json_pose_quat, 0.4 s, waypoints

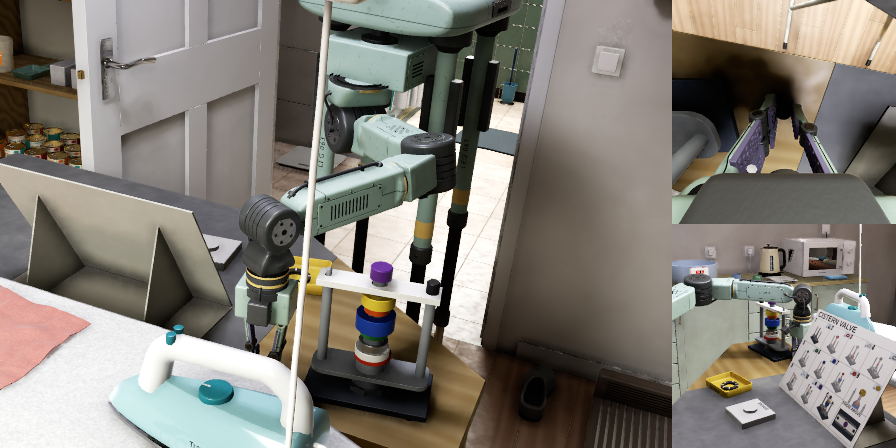R 812 175 22, 0 1 -100, 30 -95 -1, 17. Camera 1670 732 760, -80 -42 -43, -50 86 8
{"arm": {"position": [0.812, 0.175, 0.022], "rotation": [0.003, -0.988, -0.152, 0.001], "gripper": 0.017}}

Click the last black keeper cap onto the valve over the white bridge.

{"arm": {"position": [0.801, 0.196, 0.172], "rotation": [0.002, -0.988, -0.154, 0.000], "gripper": 0.008}}
